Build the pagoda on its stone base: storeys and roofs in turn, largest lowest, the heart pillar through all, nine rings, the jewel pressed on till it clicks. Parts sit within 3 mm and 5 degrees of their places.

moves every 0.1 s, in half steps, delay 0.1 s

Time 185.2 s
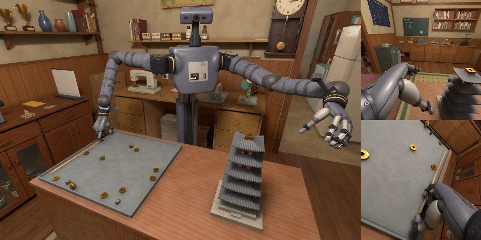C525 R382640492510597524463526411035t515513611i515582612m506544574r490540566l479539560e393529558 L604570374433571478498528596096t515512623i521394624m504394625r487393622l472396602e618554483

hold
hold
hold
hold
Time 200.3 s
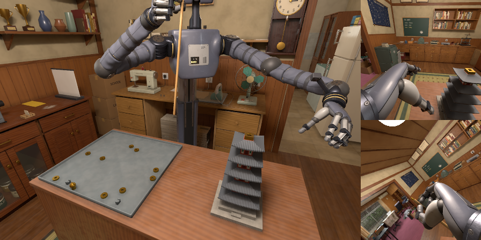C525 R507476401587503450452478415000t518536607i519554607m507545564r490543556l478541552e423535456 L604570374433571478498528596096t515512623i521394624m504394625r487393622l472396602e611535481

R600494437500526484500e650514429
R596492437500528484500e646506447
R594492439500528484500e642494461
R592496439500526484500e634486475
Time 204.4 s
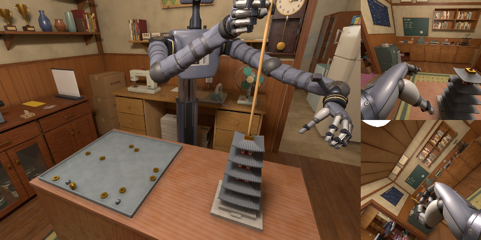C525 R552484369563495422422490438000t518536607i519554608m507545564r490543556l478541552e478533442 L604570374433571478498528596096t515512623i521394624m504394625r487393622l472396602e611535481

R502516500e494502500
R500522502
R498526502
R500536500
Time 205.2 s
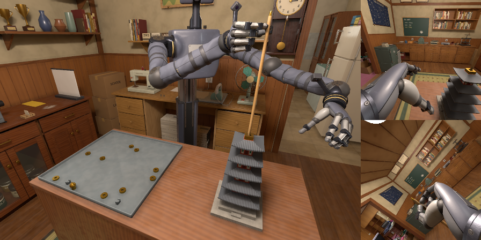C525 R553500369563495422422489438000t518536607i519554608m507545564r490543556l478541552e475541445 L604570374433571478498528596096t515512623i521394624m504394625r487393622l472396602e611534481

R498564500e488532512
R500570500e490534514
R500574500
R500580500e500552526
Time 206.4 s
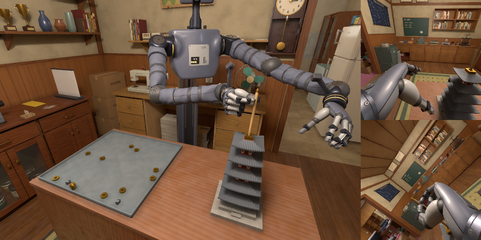C525 R553545369563495422423489438000t518536607i519554608m507545564r490543556l478541552e473563457 L604570374433571478498528596096t515512623i521394624m504394625r487393622l472396602e611535481

R498536500
R498528500
R500524500e508516514
R500518500e510518516
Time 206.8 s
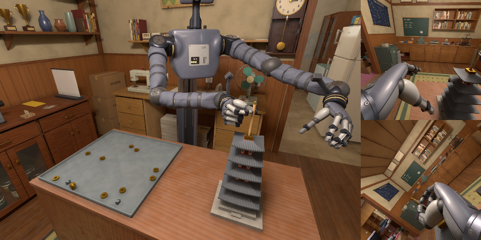C525 R552552369563495422422489438000t518536607i519554608m507545564r490543556l478541552e473565459 L604570374433571478498528596096t515512623i521394624m504394625r487393622l472396602e611535481

R500512502e506514512
R500506502
R500502500
hold
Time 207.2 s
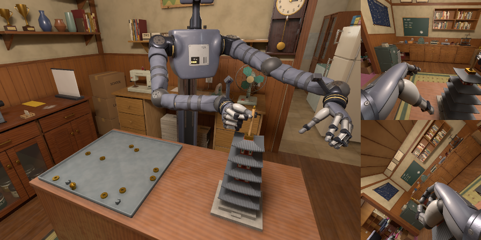C525 R552553369563495422422489438000t518536607i519554608m507545564r490543556l478541552e474567460 L604570374433571478498528596096t515512623i521394624m504394625r487393622l472396602e611535481

hold
R498500502t500504498i501497499
Rt500501499i500499499
R498500502t500499500i500501500
R496500504t500498500i499502500
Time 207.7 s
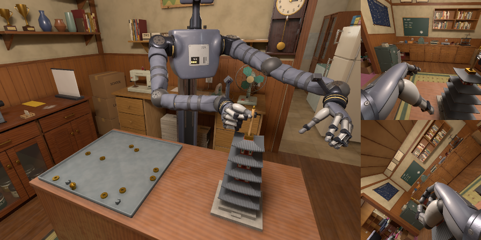C525 R552553370563495422422489438000t518536607i519555608m507545564r490543556l478541552e474567460 L604570374433571478498528596096t515512623i521394624m504394625r487393622l472396602e611535481

R492500510t500496500i499504500
R488498516t500492500i499510500m500500502r500499502l500500502
R484498522t499486501i498517500m500500506r500497504
R478498526t499489501m500498507r500498506l501498505e478520518
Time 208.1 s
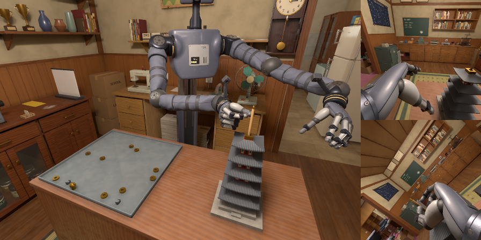C525 R550553373563496422423489438012t518527607i518565608m507544566r490542558l478541553e470569462 L604570374433571478498528596096t515512623i521394624m504394625r487393622l472396602e611535481

R472496524m500499507r500499504l500499503e480526528
R468496522t499498499m500500505l500500503e480530532
R462502522504500504500r500500502l500500502e472528532
R454512524512500510500r500500502
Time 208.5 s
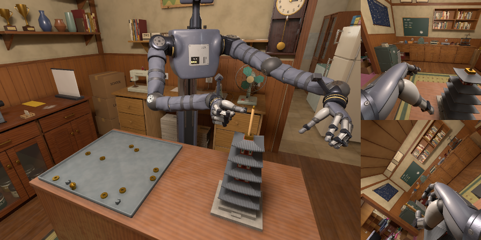C525 R542553378563498422423489438022t517521607i517573608m507544573r490540563l478540557e465575468 L604570374433571478498528596096t515512623i521394624m504394625r487393622l472396602e611535481

R440520532518500514500r500500502
R428530538522500518500r500500502l500500501
R420540541528498522500r500500502e412496523
R416546543532498526500l501500501e408486521
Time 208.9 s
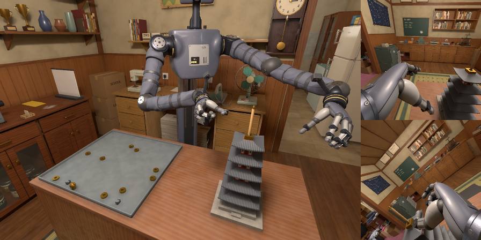C525 R527561386562520424425490435023t516521607i517573608m507544574r490540565l478540558e448577474 L604570374433571478498528596096t515512623i521394624m504394625r487393622l472396602e611534481

R416550545532500526500e412482523
R418554543532500526500e418478523
R420558541532498526500l500499501e422474523
R420562539532498526500e428470524
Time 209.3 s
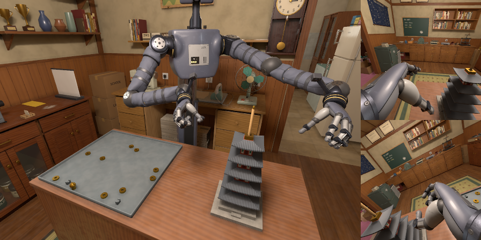C525 R508574396556549433427490432023t516521607i517573608m507544574r490540566l479539559e429572479 L604570374433571478498528596096t515512623i521394624m504394625r487393622l472396602e611535481

R422566539532500526500e436468522
R426568537532500526500
R430572536534500526500
R432574534534500526500
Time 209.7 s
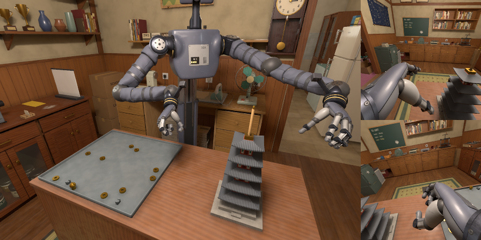C525 R491590405543574449429493430023t516521607i517573608m507544574r490540566l479539560e416565484 L604570374433571478498528596096t515512623i521394624m504394625r487393622l472396602e611535481

R436580532532498526500
R440584530532498526500e478480506
R446590526532500528500e490490500
R452592522532500526500e504502498
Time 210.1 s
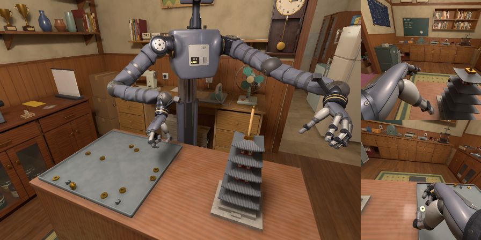C525 R475612413524593472431496427023t516521607i517573608m507544574r490540566l479539560e411561486 L604570374433571478498528596096t515512623i521394624m504394625r487393622l472396602e611535481

R464592518530498524500e516512496
R474586514528498522500e524520492
R484572508522500518500e528522490
R490558504516500514500e526520490
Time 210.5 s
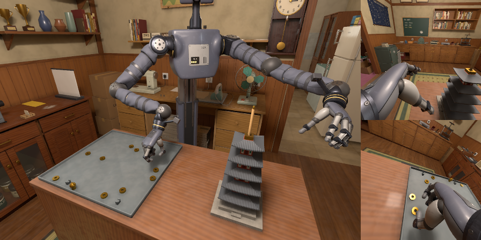C525 R469631416509599491432500427023t516521607i517573608m507544574r490540566l479539560e416565485 L604570374433571478498528596096t515512623i521394624m504394625r487393622l472396602e611535481

R494546502e518516496
R498538502e512512502
R500520502
R500506500
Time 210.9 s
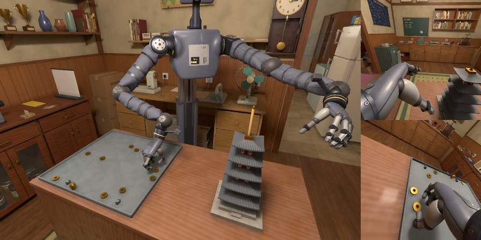C525 R468637416508599493432500426023t516521607i517573608m507544574r490540566l479539560e419568485 L604570374433571478498528596096t515512623i521394624m504394625r487393622l472396602e611535481

R500500500
hold
R500500500
R500508500
R500518500
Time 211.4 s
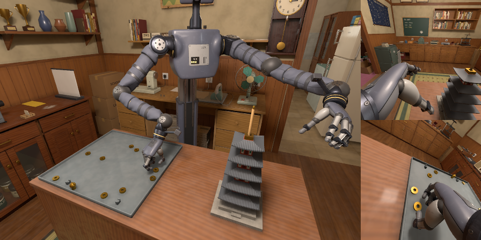C525 R468638416508599493432500426023t516521607i517573608m507544574r490540566l479539560e419568485 L604570374433571478498528596096t515512623i521394624m504394625r487393622l472396602e611535481

R500522500
R500522500
R500520502
R500514502
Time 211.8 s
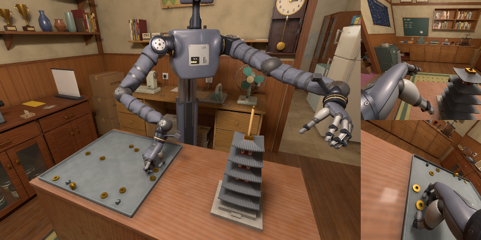C525 R468643416508599493432500426023t516521607i517573608m507544574r490540566l479539560e421570485 L604570374433571478498528596096t515512623i521394624m504394625r487393622l472396602e611535481

R500506500
R500502500502502500500
hold
R500502500500500500500
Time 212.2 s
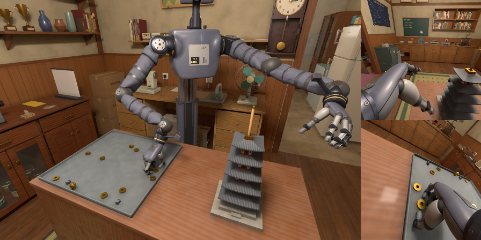C525 R468643416508599493432500427023t516521606i517573607m507544574r490540566l479539560e421570485 L604570374433571478498528596096t515512623i521394624m504394625r487393622l472396602e611535481

hold
Rt501504500i501496500
Rt501505500i501495500
hold
Ri500495500
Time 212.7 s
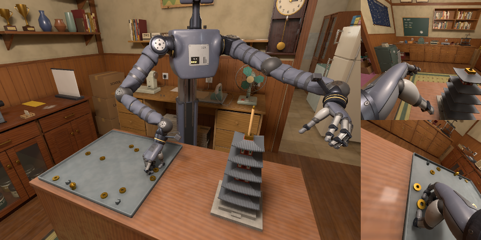C525 R469643416508599493432500427017t517524606i517569607m507544574r490540566l479539560e421570485 L604570374433571478498528596096t515512623i521394624m504394625r487393622l472396602e611535481

Rt500502500i500495500
Rt500502500i500495500
Rt500503500i500495500
Rt500500499i500499500
